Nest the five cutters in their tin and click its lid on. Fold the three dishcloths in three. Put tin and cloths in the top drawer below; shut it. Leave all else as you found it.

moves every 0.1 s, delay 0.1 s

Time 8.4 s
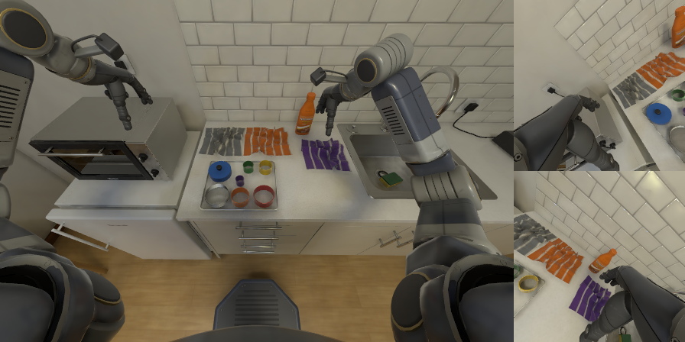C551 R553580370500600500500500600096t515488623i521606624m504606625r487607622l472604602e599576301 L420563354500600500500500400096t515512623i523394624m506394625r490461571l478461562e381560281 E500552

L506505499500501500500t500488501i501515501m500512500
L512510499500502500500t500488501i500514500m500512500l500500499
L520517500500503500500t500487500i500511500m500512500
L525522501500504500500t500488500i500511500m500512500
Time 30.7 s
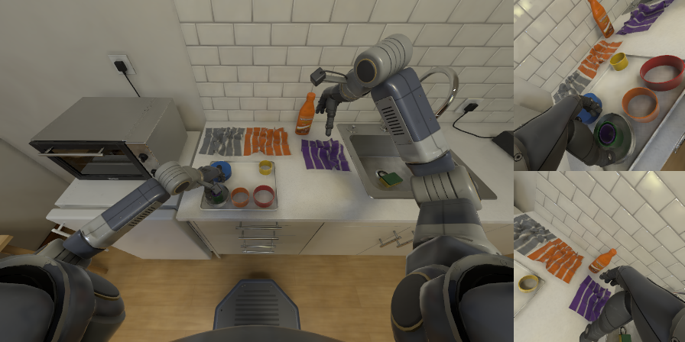C551 R553580370500600500500500600096t515488623i521606624m504606625r487607622l472604602e599576301 L460639343500600500466500406075t515498625i524409626m507408625r490460566l478461559e391601268 E500552

L525496517
L527499518e516496532
L527499518
L527499518
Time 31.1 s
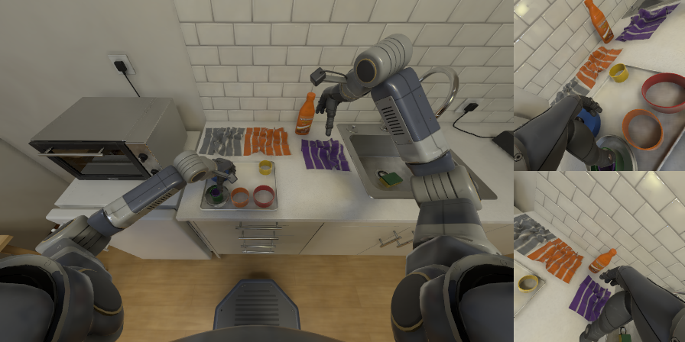C551 R553580370500600500500500600096t515488623i521606624m504606625r487607622l472604602e599576301 L471636351500600499466499406075t515499625i524409626m507408625r490460566l478461559e397600281 E500552

L527499518
L527499517
L527499517
L527500518e522492523
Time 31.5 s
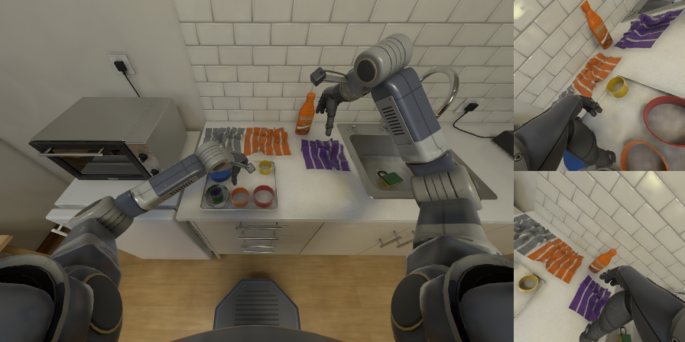C551 R553580370500600500500500600096t515488623i521606624m504606625r487607622l472604602e599576301 L484636359500600499466499406075t515499625i524409626m507408625r490460566l479461559e407598293 E500552

L527499518e523491522
L527499518e524492520
L527499518e526492518
L526499518e526491517
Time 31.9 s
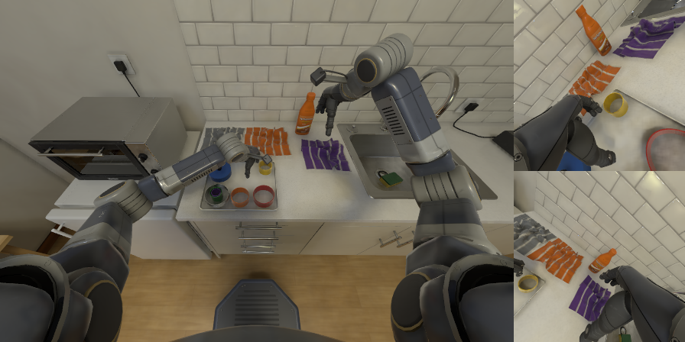C551 R553580370500600500500500600096t515488623i521606624m504606625r487607622l472604602e599576301 L494636367500600499466499406075t515499625i524409626m507408625r490460566l479461559e417594303 E500552

L525500517
L525501516
L520502512
L510505507
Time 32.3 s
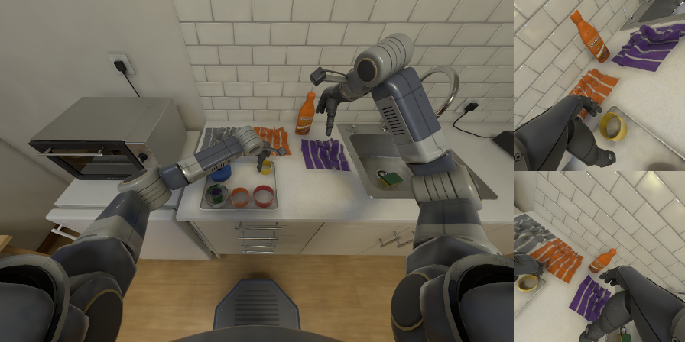C551 R553580370500600500500500600096t515488623i521606624m504606625r487607622l472604602e599576301 L507636376499600499466499406075t515499625i524409626m507408625r490460566l479461559e429591309 E500552

L503505502
L500503499
hold
L499499499
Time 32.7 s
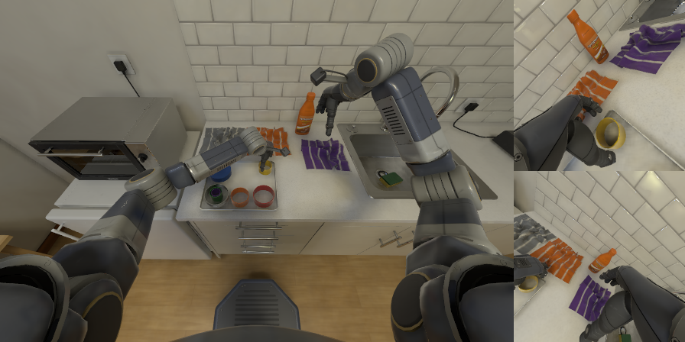C551 R553580370500600500500500600096t515488623i521606624m504606625r487607622l472604602e599576301 L509638377500600500466500406075t515499625i524409626m507408625r490460566l479461559e433591310 E500552

hold
L499501499
L499504499
L499508499
L499512499
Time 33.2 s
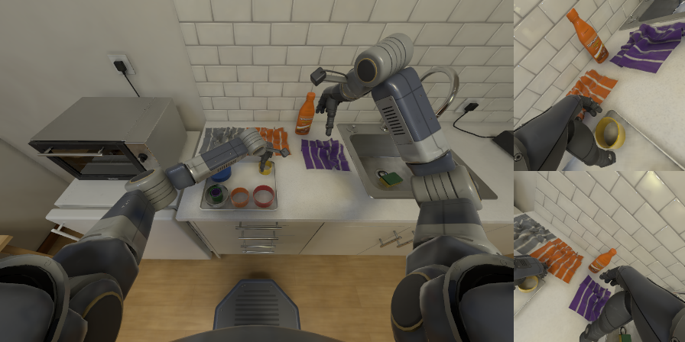C551 R553580370500600500500500600096t515488623i521606624m504606625r487607622l472604602e599576301 L509639377500600500466500406075t515499625i524409626m507408625r490460566l479461559e433591310 E500552

L499513499
L499510499
L499506498
L499502498
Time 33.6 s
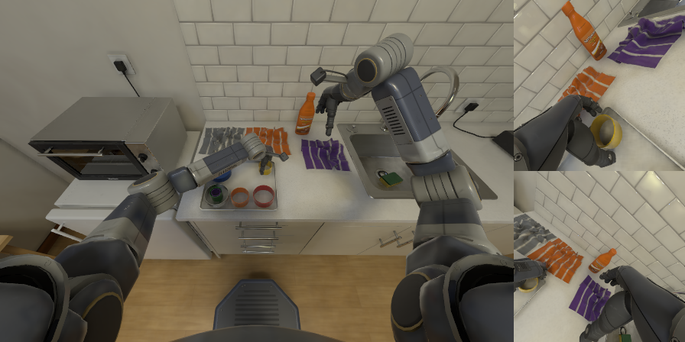C551 R553580370500600500500500600096t515488623i521606624m504606625r487607622l472604602e599576301 L509645377500600500466500406075t515499625i524409626m507408625r490460566l479461559e434593309 E500552

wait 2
Lt500496500i500503500m500505500
hold
Lt500496500i500503500m500505500
Lt500496500i500504500m500505500
